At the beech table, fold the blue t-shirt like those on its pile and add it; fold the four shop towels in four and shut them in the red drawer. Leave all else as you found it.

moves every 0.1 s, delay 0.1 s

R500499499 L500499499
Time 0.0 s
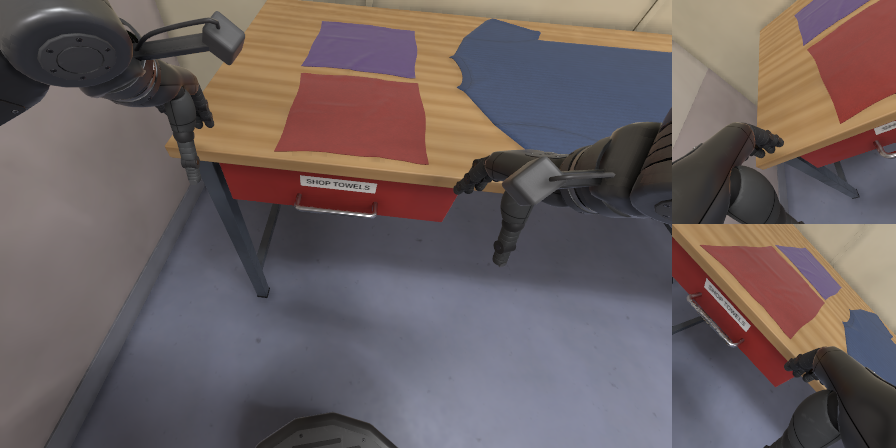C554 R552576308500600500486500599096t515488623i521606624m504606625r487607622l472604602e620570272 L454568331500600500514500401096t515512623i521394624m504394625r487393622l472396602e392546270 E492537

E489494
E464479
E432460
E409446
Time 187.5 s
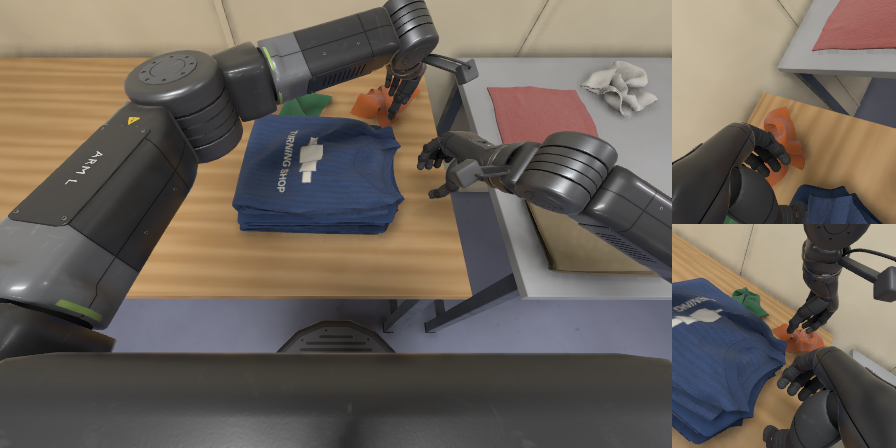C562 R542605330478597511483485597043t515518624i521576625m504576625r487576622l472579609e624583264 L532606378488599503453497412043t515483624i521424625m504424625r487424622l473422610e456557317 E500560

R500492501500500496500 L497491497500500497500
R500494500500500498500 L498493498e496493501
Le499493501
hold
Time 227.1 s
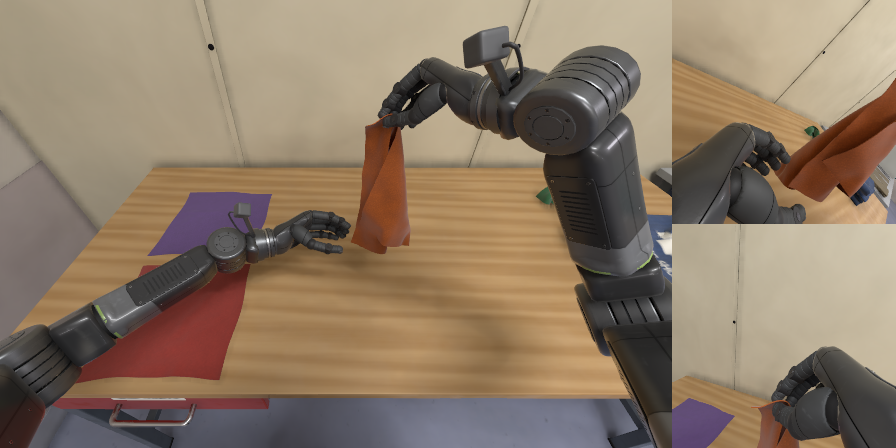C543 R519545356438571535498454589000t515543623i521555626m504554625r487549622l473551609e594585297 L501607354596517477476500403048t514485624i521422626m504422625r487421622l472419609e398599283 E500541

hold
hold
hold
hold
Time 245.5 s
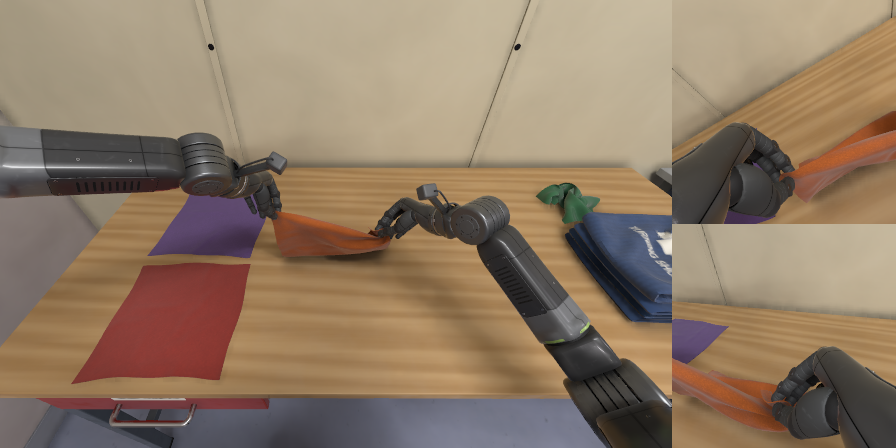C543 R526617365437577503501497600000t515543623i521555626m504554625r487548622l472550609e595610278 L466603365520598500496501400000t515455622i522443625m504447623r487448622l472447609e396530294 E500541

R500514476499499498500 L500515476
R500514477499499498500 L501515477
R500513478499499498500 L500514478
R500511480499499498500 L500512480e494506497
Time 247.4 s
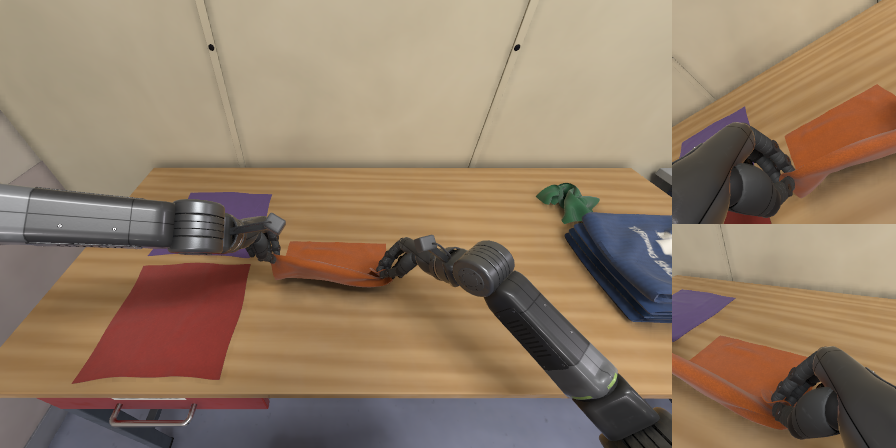C543 R526629348441581499499500600000t515543623i521555626m504554625r487548622l472550609e602614264 L466616347520598499496500400000t515455622i522443625m504447623r487448622l472447609e390537291 E500541

R503499511498498498500 L502500512497501501500e507500506
R503500513498498498500 L502501516496501502500e508504508
R503498515497498498500 L502503519494501502500e512505511
R504498516496498498500 L502504521494501502500
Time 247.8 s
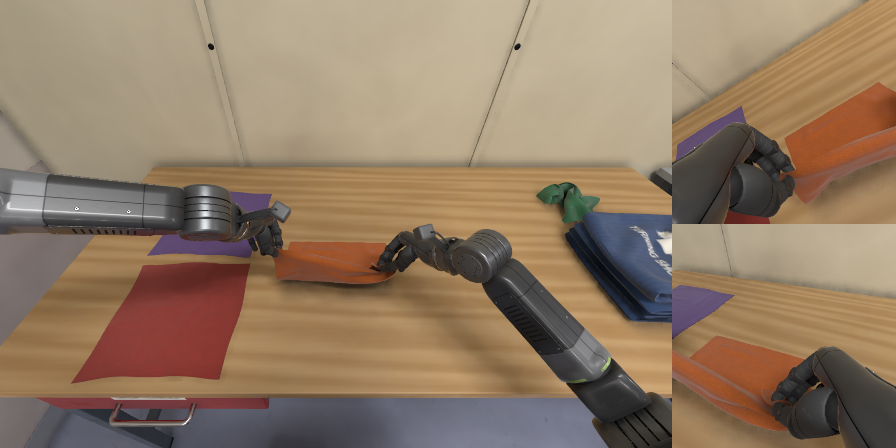C543 R527628352443582496497503600000t515543623i521555626m504554625r487548622l472550609e600612269 L467616352518598495495495400000t515455622i522443625m504447623r487448622l472447609e393537294 E500541

R504499517496498497500 L502505522494501502500
R503502516497498497500 L502506522494501502500
R503503514497498498500 L502507522494501502500
R503504514497498498500 L502508521494501502500
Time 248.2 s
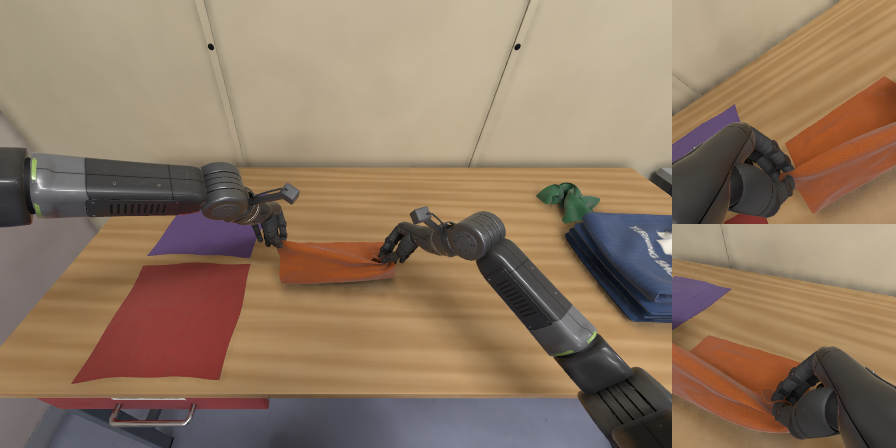C543 R528629358446583490494508599000t515543623i521555626m504554625r487548622l472550609e598610276 L467619360515598485494486401000t515455622i522444625m504447623r487448622l472447609e399538299 E500541

R503504514497498498500 L502509521494501501500
R502505513497498497500 L502510520495501501500
R502506512496498497500 L501512520495501502500
R501505512497498497500 L501512519495501502500e523512512
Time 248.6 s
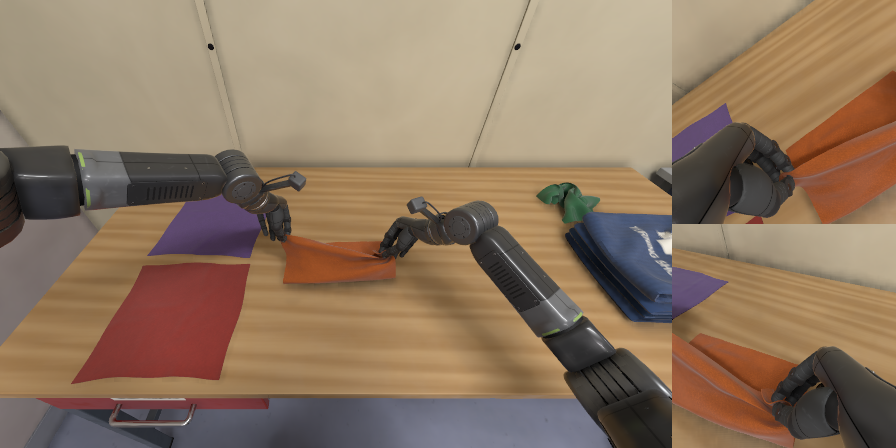C543 R530631364448584484491513599000t515544623i521555626m504554625r487548622l472550609e595607281 L468623369513596476493477403000t515455622i522444625m504447623r487448622l472447609e407543304 E500541

R502505511497498498500 L501513518495500502500e524515512
R502506511497498498500 L501514518495500502500e525518511
R501507510497498497500t501507497m500497499 L501516517495501502500
R501508510497498497500t501506498 L501516516495501502500
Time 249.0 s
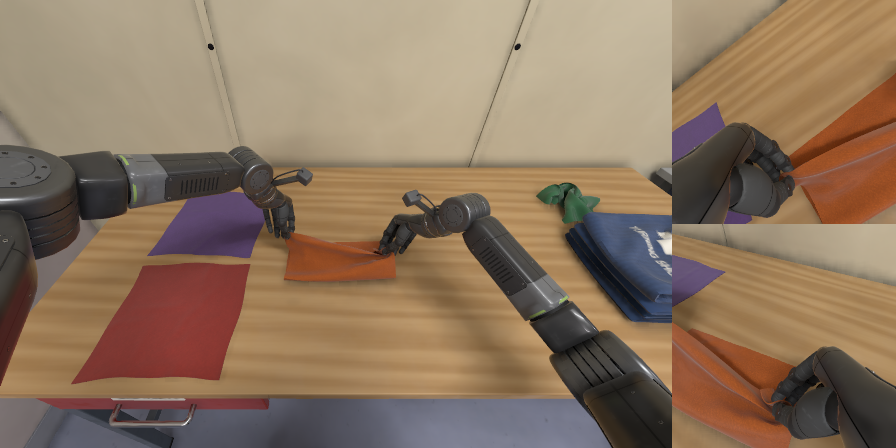C543 R530634369451585478489519598000t515544623i521555626m504554625r487548622l472550609e591605286 L469629376510594468493469405000t515455622i522444625m504447623r487448622l472447609e416549309 E500541

R501508510497498497500t501508497i499493497 L501517514495500502500
R501509508497498497500t501507498 L501517512496500502500
R501508506497498497500t501509497i499492497 L500517509497500501500
R500507505497499498500t501507498i500493498 L500515507498500501500
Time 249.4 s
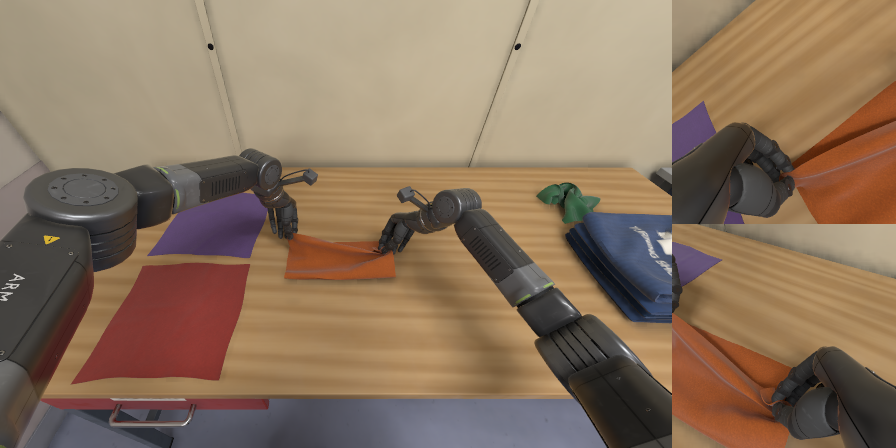C543 R531638373455585473487524596000t515544623i521555626m504553625r487548622l472550609e587602290 L469636382508592461493462408000t515455622i522444625m504447623r487448622l472447609e427558312 E500541

R500505504498499498500t501505498m500498499 L499512505498500501500
R499504503 L500509504498501501500
R500502502t501506498 L500506501
R500501501499500499500 L500503500
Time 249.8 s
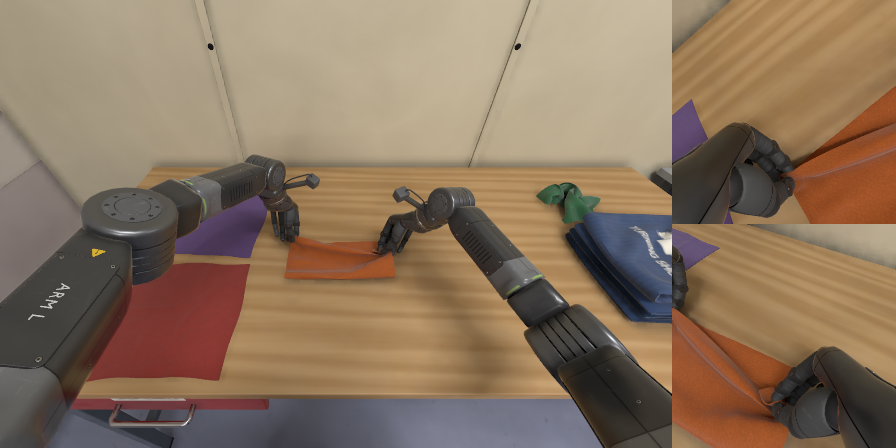C543 R531641374458585469486527595000t515544623i522555626m504553625r487548622l472550609e583601293 L469641385507591458493459409000t515455622i522444625m504447623r487448622l472447609e436565312 E500541

R500500499m500498499 L499501499
R500499499500500500500
hold
hold
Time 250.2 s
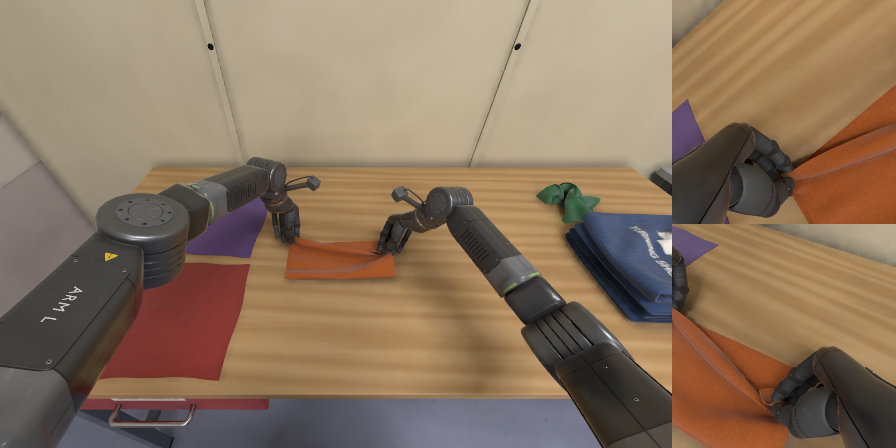C543 R531642375459585469486528595000t515543623i522555626m504553625r487548622l472550609e583601294 L469643385506590458492458410000t515455622i522444625m504447623r487448622l472447609e438567312 E500541

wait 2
Lm501502499
Rt500503499i499495498m500499500r500502500l500502500 Lt502491496i499508497m501501500r500499500l500499500
Rt500498500i499498499m500501500r500505500l499505500 L500498498501500500500t501502500i499502499m500497501r500495500l500495500
R500499499501500500500t500492501i499504499m500506500r500508500l500510500 Lt500509503i499498501m500495502r500493500l500494500
R500498500t500494501i500501499m500503500l500505500 L499498499501500500500t500511503i499497501m500493502r500493500l500494500
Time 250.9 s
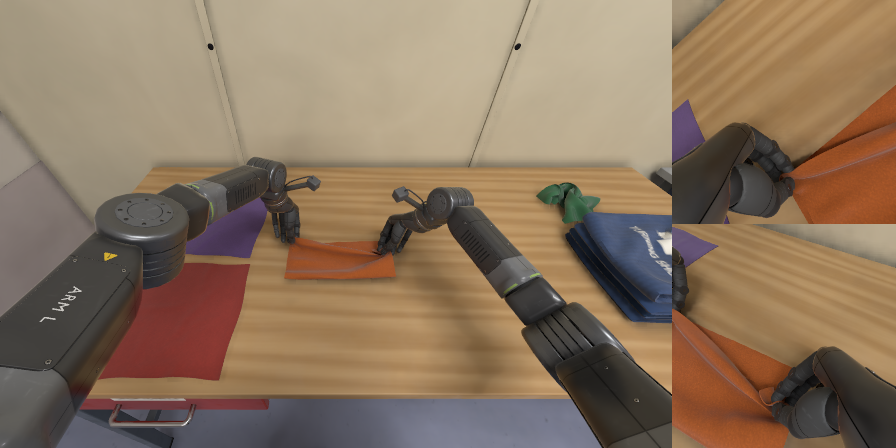C543 R531642375458585469486528595000t515543624i521555626m504553625r487550621l472552609e583601294 L469643385506591458492459409000t515455622i522444625m504447624r487447622l472445609e438566312 E500541

R500498501501501500500t500490500i500507499m500507500r500509500l500508500 L499499499502500500500t500513502i500494501m500493501r500494500l500493500
R500498502501501500500t500496500i500503500m500502500r500504500l500504500 Lt500506500i500498500m500497500r500497500l500497500
R501499503t500493500i500507500m500507500r500508500l500507500 L499498499502499500500t500506500i500495500m500495500r500494500l500494500
R501499504502500500500t500498500i500503500m500503500r500504500 L498497500503499500500t500501500i500498500m500498500r500497500l500497500
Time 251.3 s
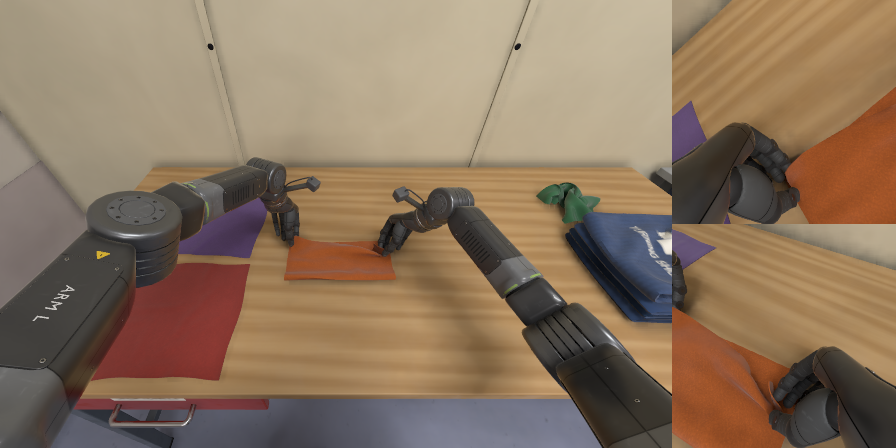C543 R531642376458586470487526596011t515533624i521560625m504560625r487560621l472561609e583601293 L469643385506591460492460408014t515468624i521439626m504439625r487439622l472437609e436566312 E500541

R502498506503501499500t500493500i500507500m500508500r500508500l500508500 L498495500505500501500t500505500i500494500m500494500r500494500l500494500
R503497508503501497500t500498500i500502500m500502500r500502500l500503500 L498493501507501502500t500502500i500498500m500498500r500498500l500498500
R505494511504502496500t500493500i500507500m500507500r500507500l500507500 L498488502509502504500t500505500i500495500m500495500r500495500l500495500
R506491512504502496500t500497500i500502500m500502500r500502500l500503500 L498484502511502505500t500502500i500498500m500498500r500498500l500498500e489477500
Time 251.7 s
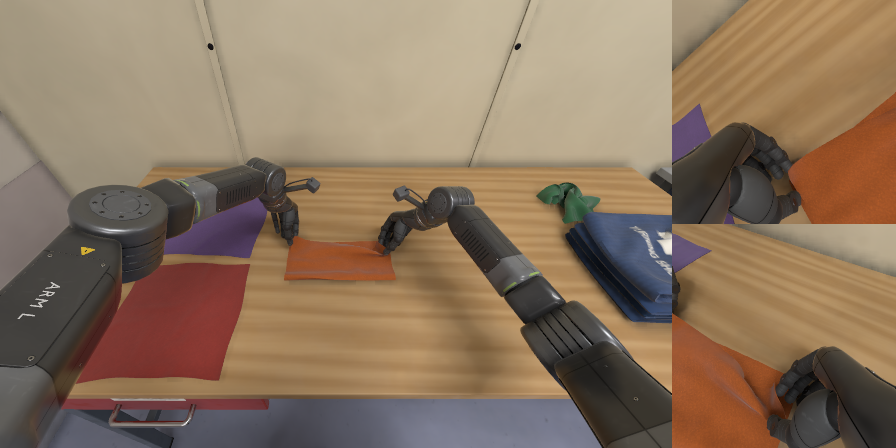C543 R532641379459587473488524596023t515528624i521566625m504566625r487566621l472568609e582600294 L469641386505594466493466406022t515472624i521435625m504434625r487434622l472432609e432563312 E500541

R506489510505502495500t500494500i500505500m500505500r500505500l500505500 L498481501511502504500t500504500i500496500m500496500r500496500l500496500
R506488506506501495500t500497500m500502500r500502500 L498482499509503502500t500502500i500498500m500498500r500498500l500498500
R505488502506500496500t500497500i500503500m500503500r500503500l500503500 L497484498507504500500t500503500i500497500m500498500r500498500l500497500
R505487500505500496500t500498500i500502500m500502500r500502500 L497484497506504499500m500498500r500498500
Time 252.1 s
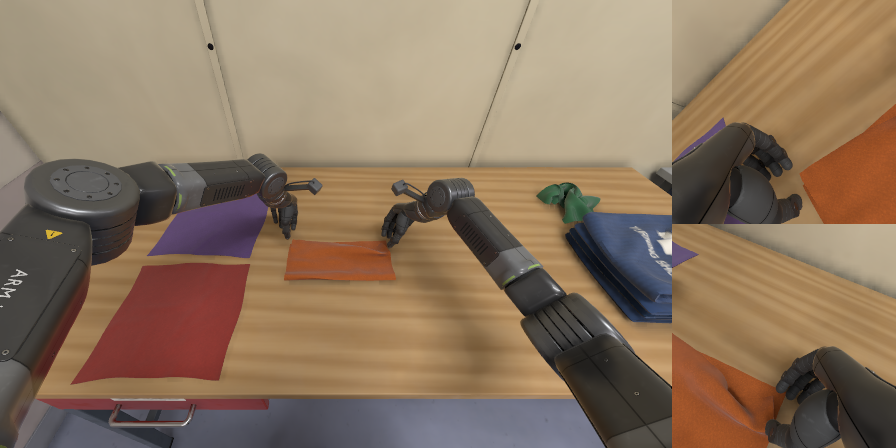C543 R535638383465591480491518598032t515523624i521570625m504570625r487571622l472573609e583598296 L468635388498598480491480402029t515475624i521431625m504431625r487430622l472428609e426554312 E500541

R505486500506499496500m500502500 L496484497505504499500t500502500i500498500l500498500
R505484500506499496500t500498500i500501500r500502500l501501500 L496485497505504499500t500503500i500498500m500498500r500498500l500498500
R504484499506499496500m500501500r500501500 L497485496505505499500t500502500
R504482499505500496500i500501500m500501500r500501500l500501500 L496485495505504499500t500502500i500498500m500498500r500498500l500498500
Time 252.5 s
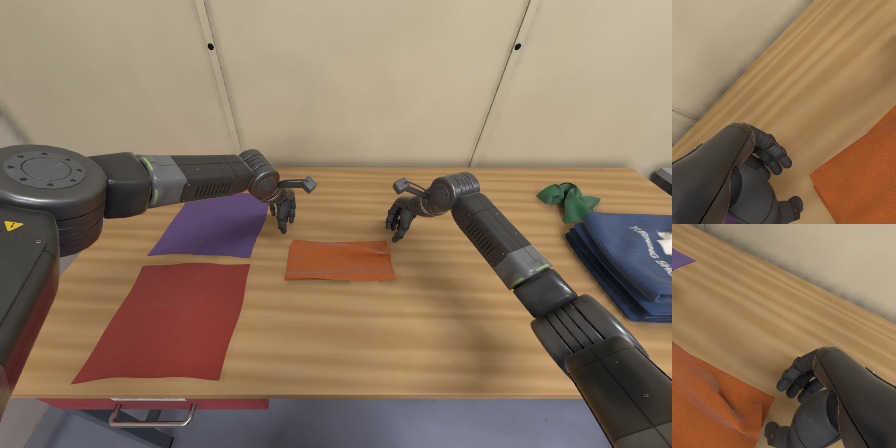C543 R537633384470594487491511599036t515521624i521572625m504573625r487573622l472575609e586597295 L466629388498599488486488402034t515477624i521428625m504429625r487428622l472426609e420549310 E500541

R504482499505500496500l500501500 L496485495505504499500i500499500
R503481499505499496500t500499500i500501500m500501500r500501500 L496486494505504499500t500502500i500499500
R503483498505499496500l500501500 L497487494504504499500m500499500r500499500l500499500e490490495
R502484498504500497500 L497489493503503500500i500499500
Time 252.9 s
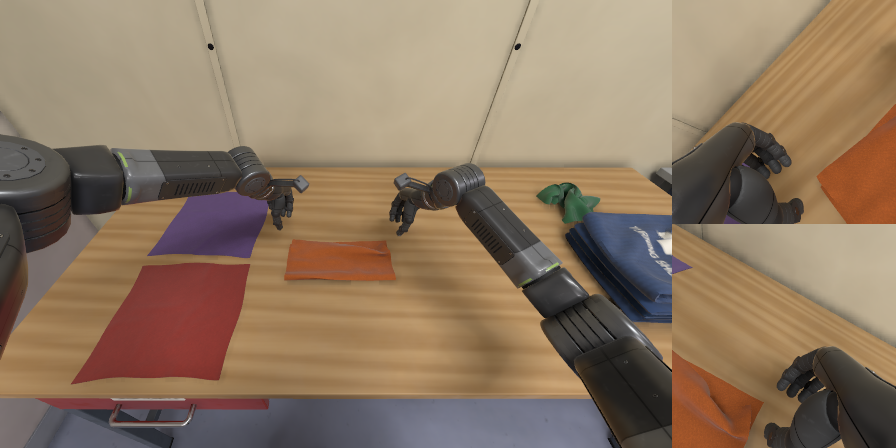C543 R539626384475597494491504600038t515520624i521573625m504574625r487574622l473576609e588596294 L465624386499600495480495402037t515479624i521427626m504427625r487426622l472424609e414545307 E500541

R501487499503500498500 L498491494503502500500
R501488499503500498500 L498493494502502500500
R500492499 L498495496
R500495499 L499497497501501499500
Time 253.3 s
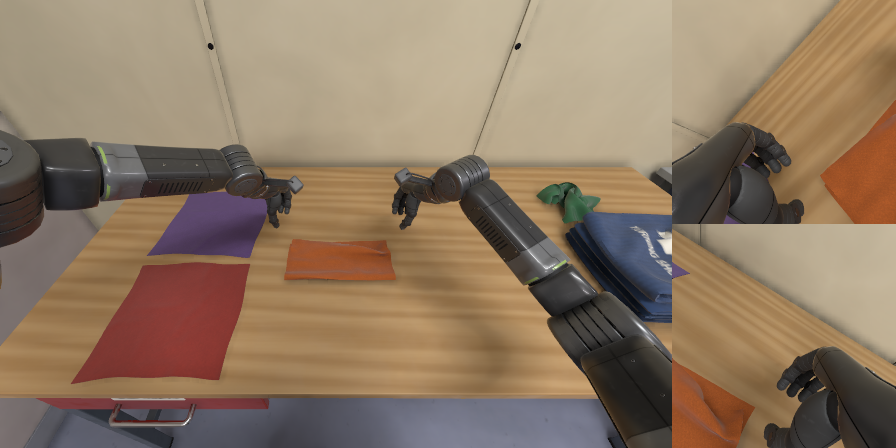C543 R540621385479598499491499600039t515520624i521574625m504574625r487575622l472576609e590595294 L464620384499600499476499403039t515480624i521426626m504426625r487426622l472424609e411541306 E500541

R500497499 L500498498
hold
hold
R501498499501499500500 L501498499500501500500
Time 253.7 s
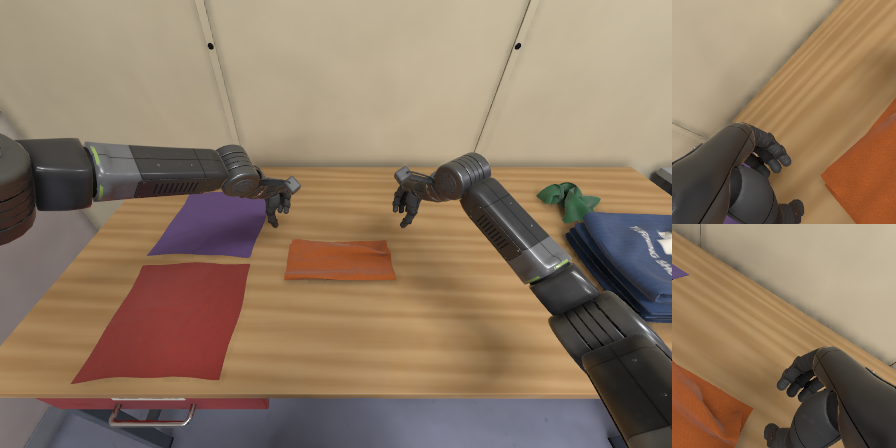C543 R540620384479598500491499600039t515520624i521574625m504574625r487575622l472576609e590594294 L464620384500600500475500403039t515480624i521426626m504426625r487426622l472424609e410541305 E500541

R501498500501499499500t500499500i500502500m500501500r500501500l500501500 L503498498501502501500m500499500r500499500l500499500
R502498501501499498500 L507498497502504501500
R503497503502498498500t500498500m500502500r500502500l500502500 L511497497503507501500t500501500i500499500m500499500l500499500
R506496504504496497500e504494501 L514496497504510502500
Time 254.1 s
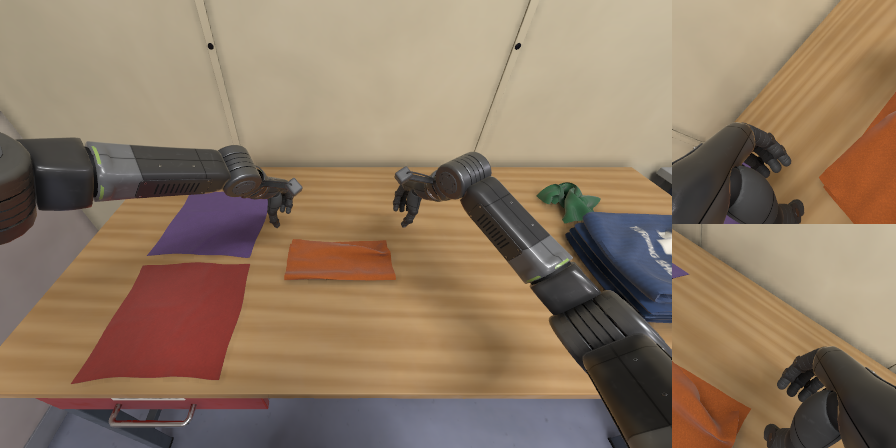C543 R541619385481598500490497599041t514519624i521575625m504575625r487575622l472577609e590594294 L466619383499600502471501404040t515480624i521426626m504425625r487425622l472423609e410541305 E500541

R507495505505495497500t501497500i500502500m500502500r500502500l500503500 L517495496504512502500t500502500i500498500m500499500r500499500l500499500
R508494506505495496500m500502500 L520494495505514502500i500499500
R508494507505495496500t500497500i500503500m500503500r500503500l500503500 L521495495505515503500i500499500m500499500r500498500l501498500
R508494507505495496500t500498500m500502500r500502500 L521495495506515503500e508498503
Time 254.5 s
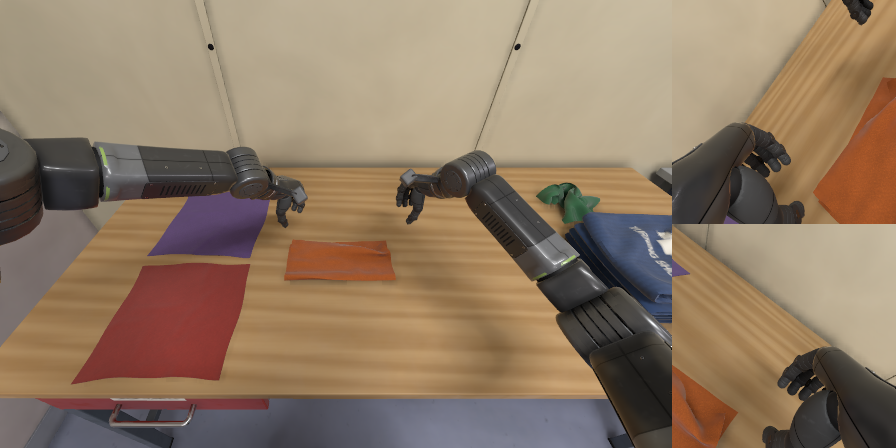C543 R544618388485599506483492598046t515516624i521577625m504577625r487577622l472580609e592592295 L473618383497600508455506411043t514482624i521424626m504424625r487424622l472422609e411540306 E500541

R508494507505494496500t500498500i500502500m500502500r500503500l500502500 L521495495506515502500t501501500i500499500m500499500e508497503
R508494506505494495500 L521494495506515502500l500499500
R508494506506494495500t500497500i500502500m500502500r500502500l500502500 L520494495505515503500t500502500i500498500m500499500r500499500
R508495506506495496500t500498500 L521495495505515503500i500499500m500499500
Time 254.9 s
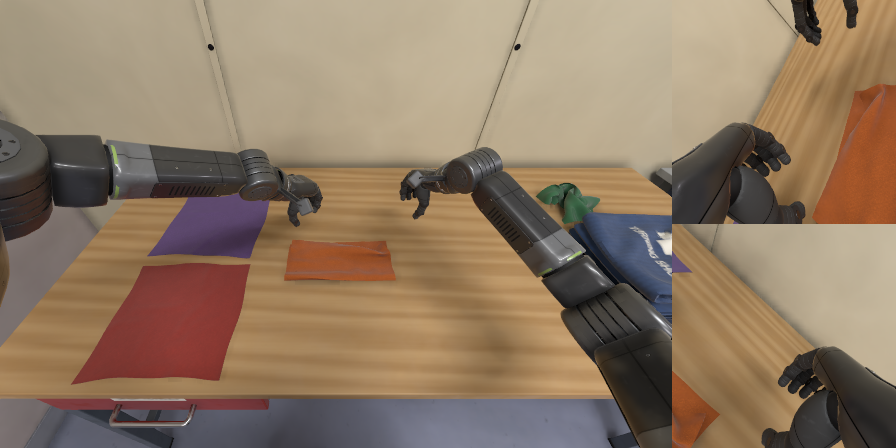C543 R547616391491599511474487596050t515514624i521579625m504580625r487580622l472582609e593591295 L481616382496598517437511423044t515483624i521423626m504423626r487423622l473420609e414539307 E500541

R508495507505495496500t500498500i500502500m500502500r500502500l500502500 L520495496506514502500t500502500i500499500m500498500r500499500l500499500
R508494507505495496500t500498500i500502500m500502500 L520495495506515502500i500499500m500499500
R508494507505494496500t500498500i500502500m500502500r500502500l500502500 L520495495506515502500m500499500r500499500l500499500
R508494506505495496500t500498500i500502500m500502500r500502500 L520495495505514502500i500499500
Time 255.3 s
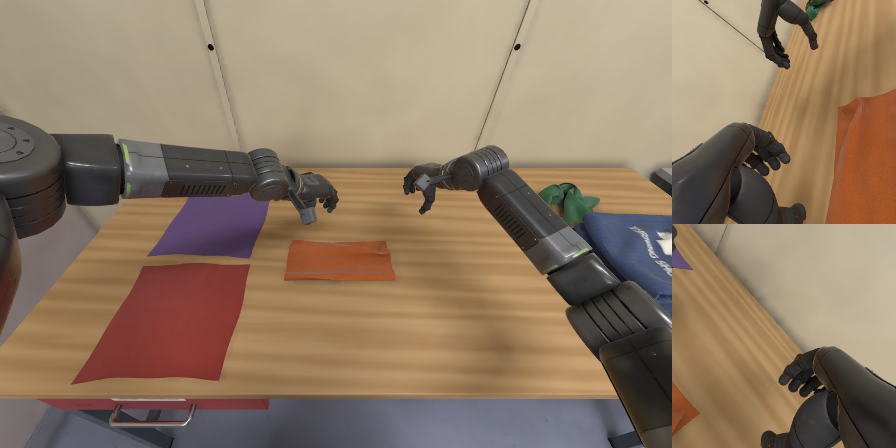C543 R551615395495598518466481592055t515512624i521582625m504582625r487582622l472585609e594589295 L490615381496597526422513439048t515485624i521422626m504422626r487422622l473420609e417540308 E500541

R507494506505495496500t500498500i500502500m500502500r500502500l500502500 L518495496505513502500t500501500i500499500m500499500r500499500l500499500
R506495505505496496500 L515495496504511502500
R504496503504496497500 L511496497504509502500
R503497502 L508497497503507501500
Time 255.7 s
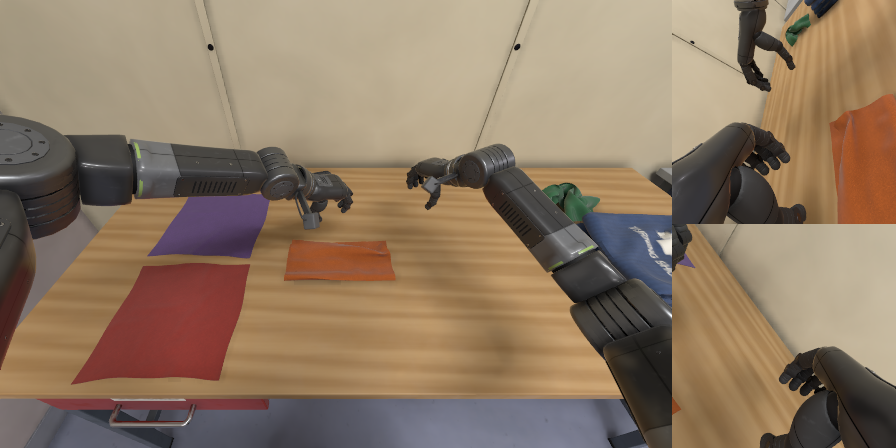C543 R554613398499597524459477588059t515510624i521584625m504584625r487584622l472587609e595588295 L497613380498595532412514454049t515485624i521421626m504421626r487421622l473419610e419541309 E500541

R501498501501499499500 L505498497501504500500
R500498500 L502499498500502500500
hold
hold
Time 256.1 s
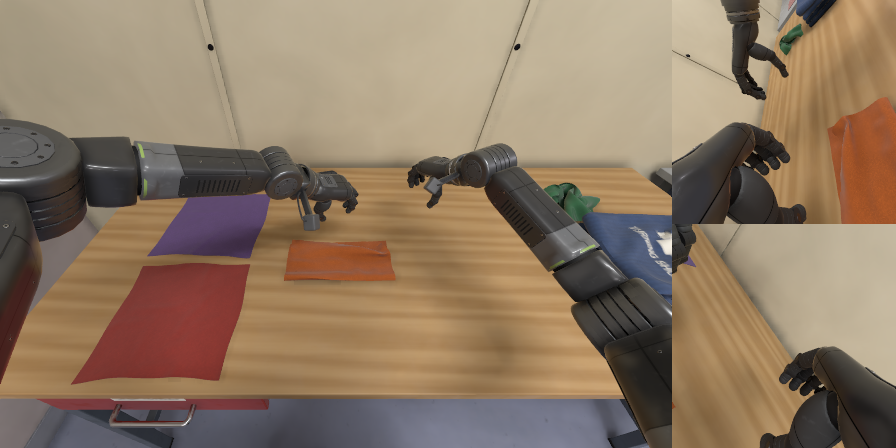C543 R555613398500597526457477587059t515510624i521584625m504584625r487584622l472587609e595588295 L499613379499594534410514459049t515485624i521421626m504421626r487421622l473419610e420542309 E500541

hold
hold
hold
R498499499
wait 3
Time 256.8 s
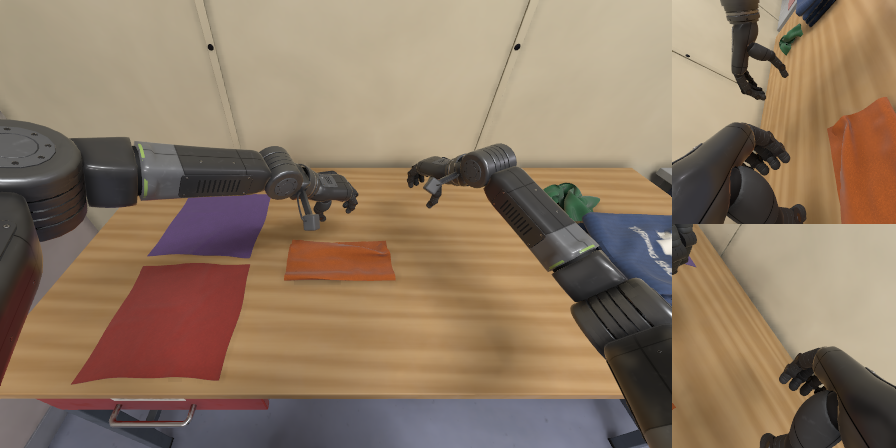C543 R555613398500597526457477587059t515510624i521584625m504584625r487584622l472587609e595588295 L499613379499594534410514459049t515485624i521421626m504421626r487421622l473419610e420542309 E500541

hold
B500497500
B501492500
B502485500
R502499499 B503479500
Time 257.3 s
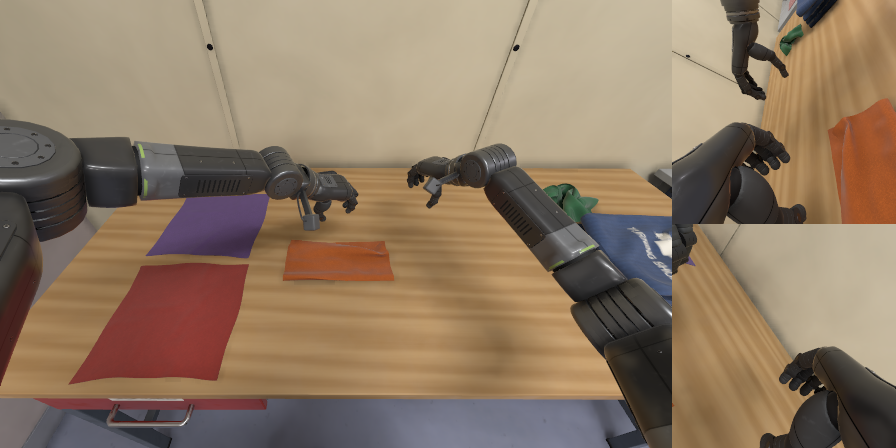C543 R555613399500597526457477587059t515510624i521584625m504584625r487584622l472587609e596588295 L499613379500594534410514459049t515485624i521421626m504421626r487421622l473419610e421542309 E500541

B504474500
B504469500
B505463501
B506458501
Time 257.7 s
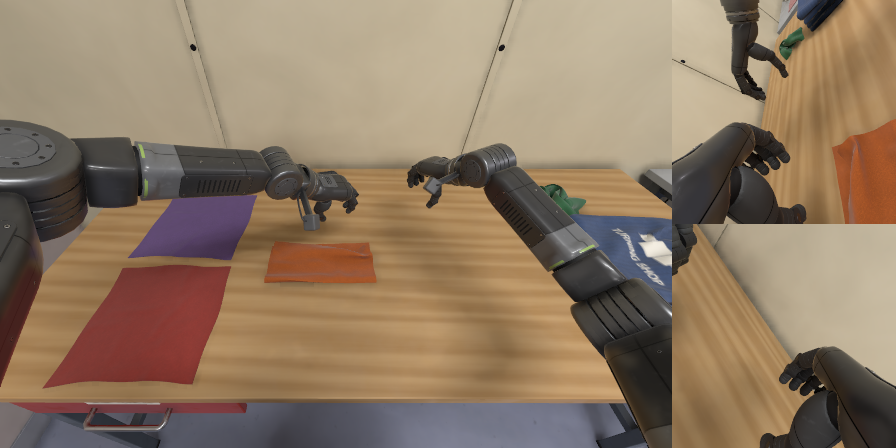C543 R555613398500597526457477587059t515510624i521584625m504584625r487584622l472587609e594588295 L499613379500594534410514459049t515485624i521421626m504421626r487421622l473419610e418542309 E500541

B506454500
B506450500
B507446501
B508443501
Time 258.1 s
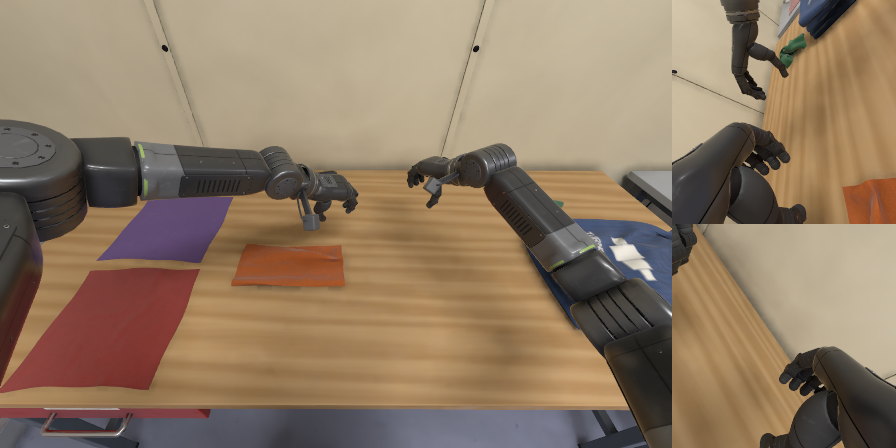C543 R555613398500597526457477587059t515510624i521584625m504584625r487584622l472587609e593588295 L499613379500594534410514459049t515485624i521421626m504421626r487421622l473419610e417542309 E500541

B508440501
B509437500
B509436500
B509434501
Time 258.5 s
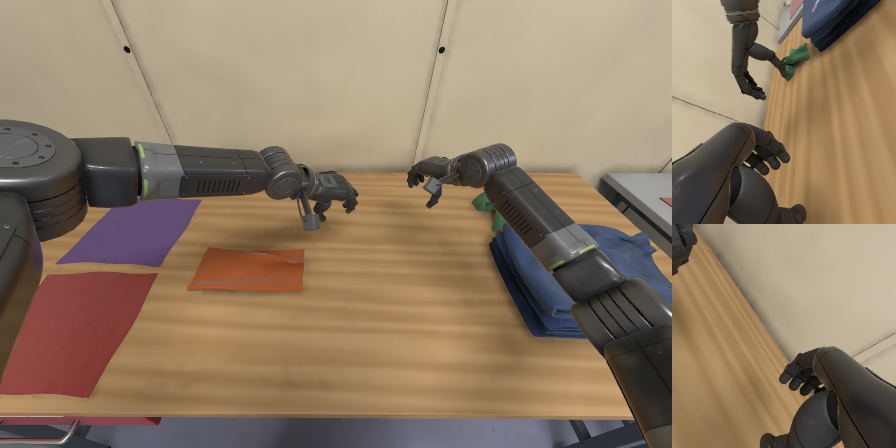C543 R555613398500597526457477587059t515510624i521584625m504584625r487584622l472587609e592588295 L499613380500594534410514459049t515485624i521421626m504421626r487421622l473419610e417542309 E500541

B509433501
B509434501
B508434500
B508436500
